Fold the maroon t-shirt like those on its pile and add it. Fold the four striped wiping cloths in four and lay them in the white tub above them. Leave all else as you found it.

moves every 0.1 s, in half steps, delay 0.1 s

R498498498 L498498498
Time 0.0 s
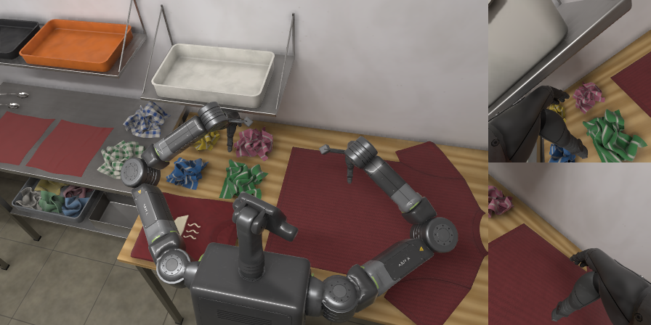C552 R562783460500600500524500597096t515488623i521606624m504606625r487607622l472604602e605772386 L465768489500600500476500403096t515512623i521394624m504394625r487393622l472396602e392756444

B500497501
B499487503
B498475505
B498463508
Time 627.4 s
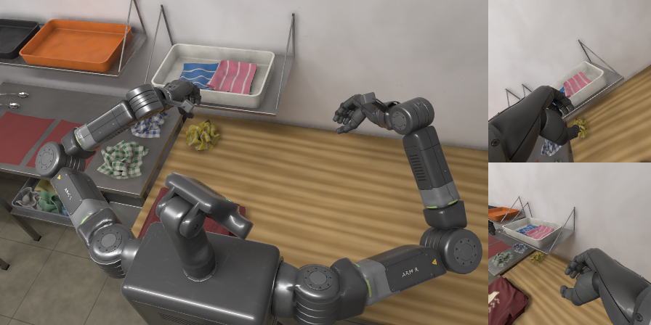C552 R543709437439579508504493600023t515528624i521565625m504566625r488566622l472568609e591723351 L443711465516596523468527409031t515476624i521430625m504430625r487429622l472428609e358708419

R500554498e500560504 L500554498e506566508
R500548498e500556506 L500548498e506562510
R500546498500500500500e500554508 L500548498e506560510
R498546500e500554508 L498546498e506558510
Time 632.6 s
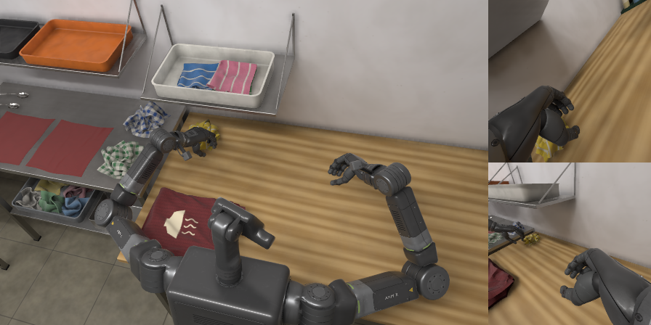C552 R543765437439579508504493600023t515528624i521565625m504566625r488566622l472568609e596788363 L437799502519597516427525437033t515477624i521429625m504429625r487428622l472426609e361792430

hold
hold
hold
L496510526500512502500i500499500m500499500
L491524554498522506500
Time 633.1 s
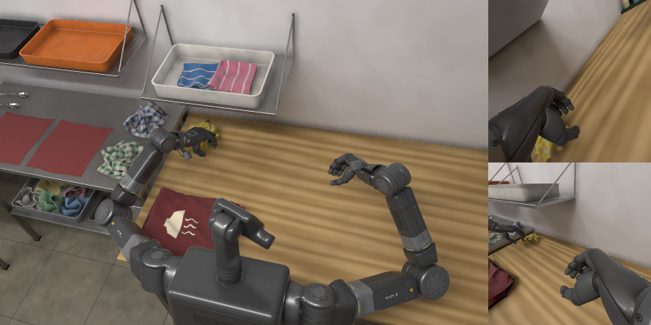C552 R543765437439579508504493600023t515528624i521565625m504566625r488566622l472568609e596788363 L437799503519597516426525437033t515477624i521429625m504429625r487428622l472426609e362792431

L491532570498524506500
L491528566498520504500t500501500r500499500
L491522560498518504500
L491518556500518504500
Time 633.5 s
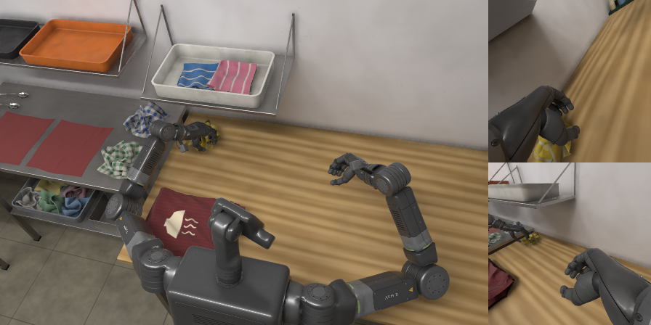C552 R543765437439579508504493600023t515528624i521565625m504566625r488566622l472568609e596788363 L435805516518598511417521448034t515477624i521428625m504428625r487428622l472426609e372792438

L493514554500516504500
L495514550500516504500
L495510542500512504500
L496506528500510504500
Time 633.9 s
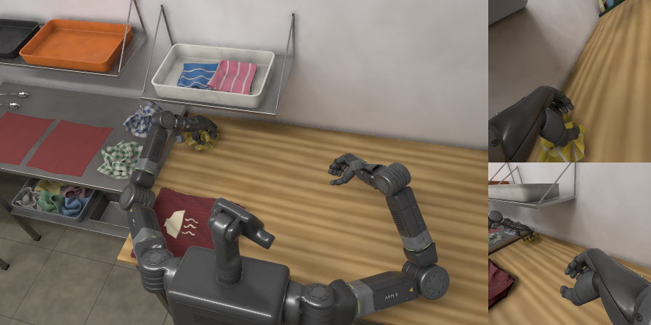C552 R543765437439579508504493600023t515528624i521565625m504566625r488566622l472568609e596788363 L434808526517598508411519458035t515478624i521428625m504428625r487427622l472426609e384787445

hold
L498496502
L498498498
hold
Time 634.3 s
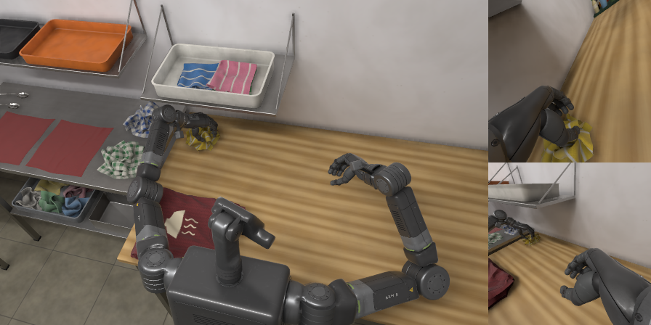C552 R543765437439579508504493600023t515528624i521565625m504566625r488566622l472568609e597788362 L433809529516599507409517461035t515478624i521428625m504428625r487427622l472426609e387785446

hold
L498504504
L498510508498502502500r500501500
L498516512498502504500t501496500i500502500m500501500
L498520510498504506500t500499500i500501500l500501500
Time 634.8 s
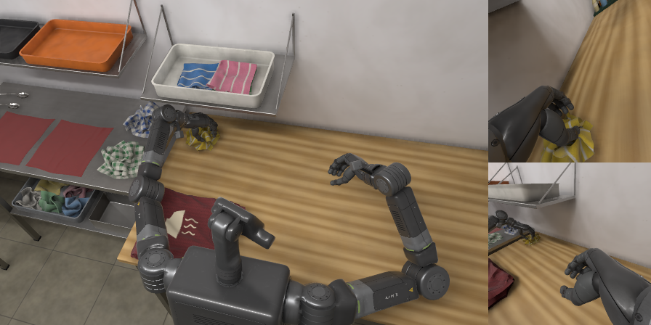C552 R543765437439579508504493600023t515528624i521565625m504566625r488566622l472568609e596788363 L433811531515599506409516462034t515477624i521429625m504428625r487428622l472426609e390784448

L496524506t501497500i500502500
L498522502500502504500t500501500i500501500m500501500r500501500
L498520500
L500518500500502502500
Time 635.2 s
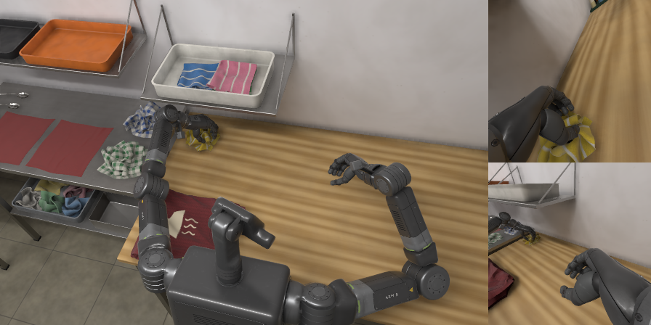C552 R543765437439579508504493600023t515528624i521565625m504566625r488566622l472568609e596788363 L432816532512599505408513463031t515476624i521430625m504430625r487429622l472427609e393783448

L500514500i500499500
L500508498
hold
L498500496
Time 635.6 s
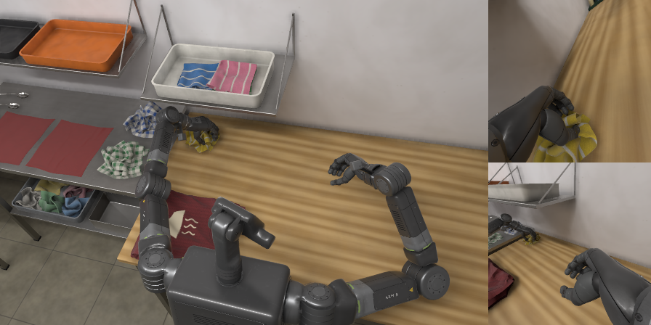C552 R543765437439579508504493600023t515528624i521565625m504566625r488566622l472568609e596788363 L432818532511599505408512464032t515477624i521430625m504430625r487429622l472427609e394784449

hold
Lt500498500i500502500m500502500r500503500l500503500
Li500501500m500501500r500506500l500506500
Lt501491498i500505499m500503499
Lt500500501i500501500m500501500r500501500l501501500
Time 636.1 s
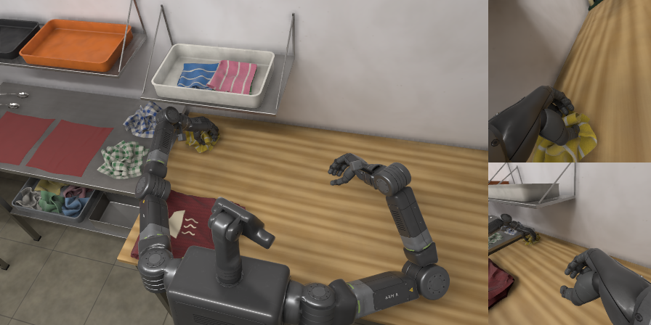C552 R543765437439579508504493600023t515528624i521565625m504566625r488566622l472568609e596788363 L432819532512599505408513464029t515475624i521431625m504431625r487433622l472431609e394784449

Lt500494499i500504499m500502499r500502500l501502500
Lt499503501i500499500m500500501r500497500l500497500
Lt500497499i500501500m500501500r500503500l500503500
Lt500501501i500499501r500499500l500499500
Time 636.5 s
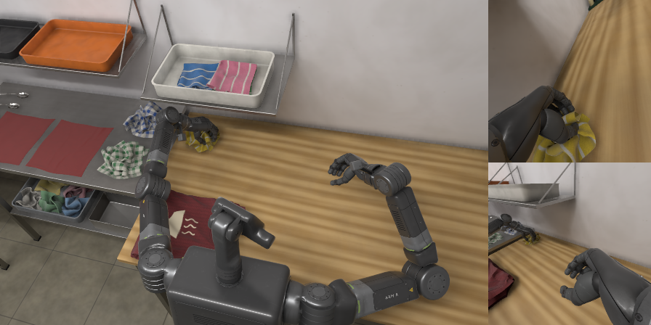C552 R543765437439579508504493600023t515528624i521565625m504566625r488566622l472568609e596788363 L432819532512599505408513464024t515472624i521433625m504432625r487434622l473432609e394784449

Lt500498500r500503500l500503500
Lt501491498i500504499m500503499r500502500l500502500
Lt500498500i500504500m500504500r500501500l500501500
Lt500497500i500502500m500501500r500502500l500502500
Lt500492498i499505499m500502500r500503500l500502500
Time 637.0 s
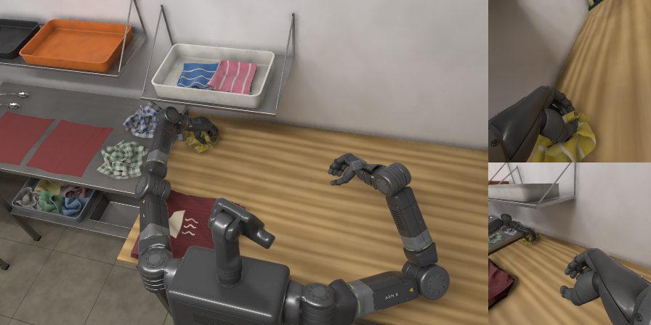C552 R543765437439579508504493600023t515528624i521565625m504566625r488566622l472568609e596788363 L432819532512599505408513464016t516467623i521436625m504436625r487436622l472434609e394784449

Lt501483494i499509497m500504498r500504500l500504500
hold
Lt501489496i500506498m500504499r500502500
Ll500501500
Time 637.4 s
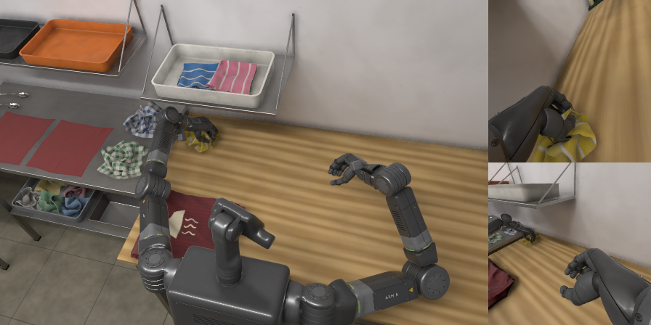C552 R543765437439579508504493600023t515528624i521565625m504566625r488566622l472568609e596788363 L432819532512599505408513464000t516456620i521442623m504440623r487441622l472438609e394784449

Ll500501500
Lt501492497i500507498m500502500r500502500l500502500
Lm500503499
Lt501491497
Li500508498l500501500
Lr500501500l500501500
Lt501490496i499509497m501503499l500502500
Li499509497m501504499r500502500
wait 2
Lt501489495
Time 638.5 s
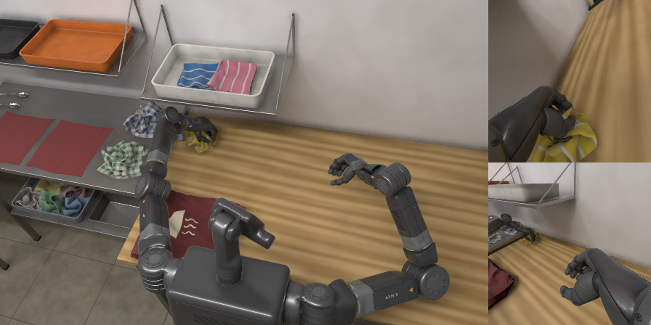C552 R543765437439579508504493600023t515528624i521565625m504566625r488566622l472568609e596788363 L432819532512599505408513464000t516456621i520442625m504442624r487445622l472443609e394784449

Li499510497
hold
hold
Lt501488495m500504499r500501500l500501500
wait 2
L500496496i500510496l500501500
Lm500504499
Lt501487495
hold
Lr500501500
L498494496i500511496m500505498
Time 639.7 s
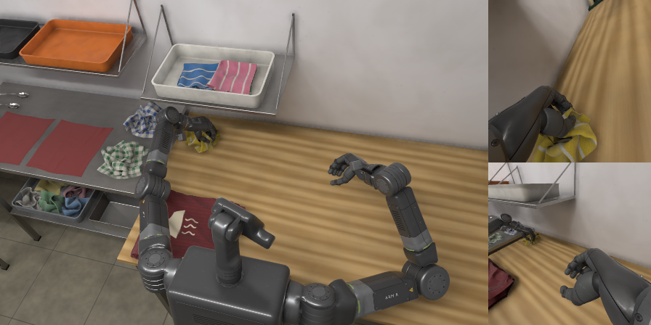C552 R543765437439579508504493600023t515528624i521565625m504566625r488566622l472568609e596788363 L432818532512599505408513464000t516456622i521441625m504442625r487446622l472444609e394784448

L498486494
L500476488500496498500l500501500
L504468480502494494500
L506466472502494494500
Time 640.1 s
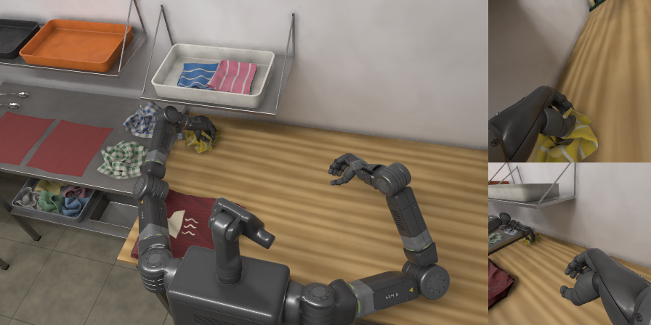C552 R543765437439579508504493600023t515528624i521565625m504566625r488566622l472568609e596788363 L433815530513599505409514462000t516456622i521441625m504443625r487446622l472445609e390785447

L508466466502494494500e452520481
L513468458502490496500e448518479
L517474448500488498500
L523476436500486500500i499512496
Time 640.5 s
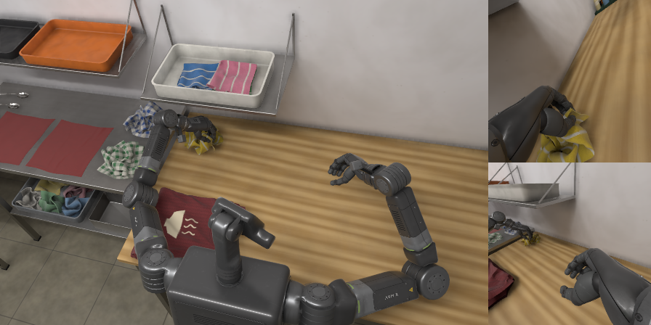C552 R543765437439579508504493600023t515528624i521565625m504566625r488566622l472568609e597788363 L435809523515599508412517456000t516456622i521441625m504443625r487446622l472445609e380789443

L525480426498484500500
L531480422498484500500t501487494
L533478420498486500500t501486494r500501500
L535474422498486500500
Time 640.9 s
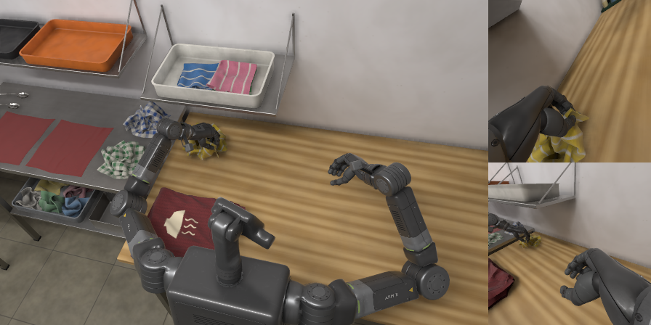C552 R543765437439579508504493600023t515528624i521565625m504566625r488566622l472568609e597788363 L441805509513599509417516447000t516456622i521442625m504443625r487447622l472445609e371792437

L537472429496484500500
L539466433494484500500
L541460433492484498500
L541456433492484498500
